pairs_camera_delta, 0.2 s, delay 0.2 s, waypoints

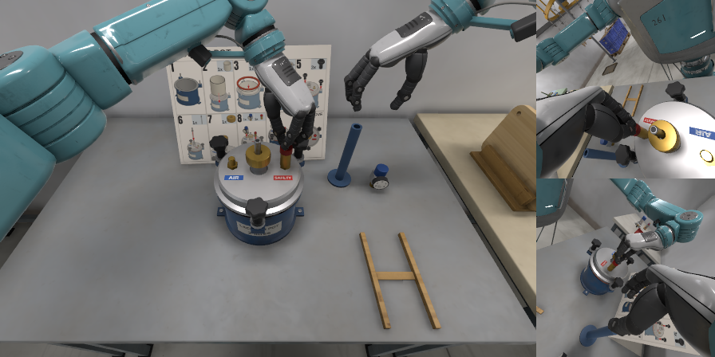R 193 -135 434, 0 64 77, -100 -3 2, 52, tips 15 13 124, 21 81 125, 4 81 125. L 32 -66 434, 0 64 77, -77 -49 41, 0, tips 14 -40 124, 21 -49 125, 5 -49 124. Base. Head 0 50. Camera 1279, 0 -64 -76

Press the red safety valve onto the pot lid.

R: position x=+0 y=+0 z=+1 rotation rx=+0.0 ry=-0.1 rz=-0.3 grip=-1 thumb thumb_x=+0 thumb_y=+0 thumb_z=+0 index index_x=+0 index_y=+0 index_z=+0 middle middle_x=+0 middle_y=+1 middle_z=+0 | L: position x=-1 y=+5 z=+10 rotation rx=-0.5 ry=-0.4 rz=-0.3 thumb thumb_x=+1 thumb_y=-7 thumb_z=-3 index index_x=-1 index_y=+7 index_z=-2 middle middle_x=+0 middle_y=+2 middle_z=-1 | base forward=+0 left=+0 turn_left=+0.0 | head pan=+0.0 tilt=-0.5
